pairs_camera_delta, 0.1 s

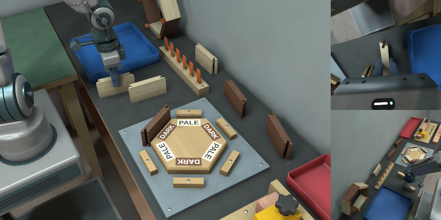R -157 -93 1026, 7 73 68, -30 -64 71, 17. Camera 654, -7 -73 -68

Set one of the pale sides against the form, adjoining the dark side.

position x=+0 y=-3 z=-3 grip=-16
